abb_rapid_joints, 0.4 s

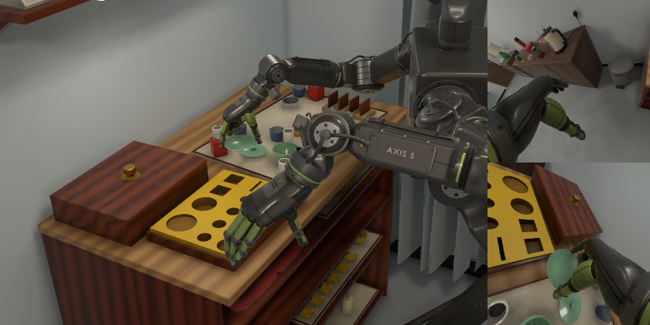R joints 39 46 -35 101 51 -70 13, 535 -246 898, 0 0 -100, 94 35 1, 63, tips 15 -7 125, 15 96 126, 6 45 63, -10 42 56, -22 42 51. L joints 60 113 -47 122 84 -67 41, 341 489 1097, 0 0 -100, -92 -38 0, 96, tips 15 12 123, 21 -106 124, 4 -106 125, -13 -107 122, -28 -104 102. Torso joints 424. Base. Camera 185 1368 1750, 18 -86 -49, -98 -18 -6
T_ROB_R: MoveAbsJ [38.6,46.4,-35.4,100.9,50.7,-69.8,13.2], vmax, fine, tool0;
T_ROB_R: g_MoveTo 62.6;
T_ROB_R: Set_thumb [15.0,-6.7,124.6];
T_ROB_R: Set_index [14.6,96.5,125.7];
T_ROB_R: Set_middle [6.4,45.2,62.8];
T_ROB_R: Set_ring [-10.0,42.1,56.2];
T_ROB_R: Set_little [-22.0,42.0,51.1];
T_ROB_L: MoveAbsJ [60.3,112.6,-47.1,122.2,84.1,-67.4,40.7], vmax, fine, tool0;
T_ROB_L: g_MoveTo 96.0;
T_ROB_L: Set_thumb [15.0,12.0,123.1];
T_ROB_L: Set_index [21.1,-105.7,124.2];
T_ROB_L: Set_middle [4.0,-106.2,125.3];
T_ROB_L: Set_ring [-12.5,-106.9,121.5];
T_ROB_L: Set_little [-28.1,-104.4,102.2];
Set_torso [423.7];
Set_base [0.0,0.0,0.0];

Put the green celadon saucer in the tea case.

T_ROB_R: MoveAbsJ [45.3,31.8,-42.1,96.4,39.4,-75.2,21.3], vmax, fine, tool0;
T_ROB_R: g_MoveTo 47.1;
T_ROB_R: Set_thumb [15.3,7.2,127.2];
T_ROB_R: Set_index [15.9,83.5,127.5];
T_ROB_R: Set_middle [6.4,44.4,62.5];
T_ROB_R: Set_ring [-10.1,42.2,55.9];
T_ROB_R: Set_little [-21.6,42.1,51.2];
T_ROB_L: MoveAbsJ [60.3,112.7,-47.2,122.1,84.2,-67.3,40.6], vmax, fine, tool0;
